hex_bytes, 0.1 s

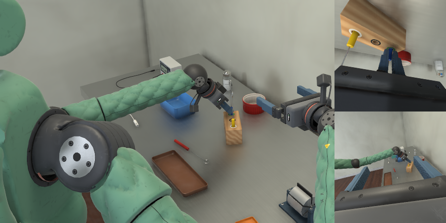R 227 670 1214, -43 7 90, 90 4 43, 110. L 137 1005 1751, 55 80 24, -39 0 92, 9. Camera 1090, -4 49 87, 100 8 0

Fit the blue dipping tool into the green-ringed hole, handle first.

800800800800800800000800800800800800800FF2
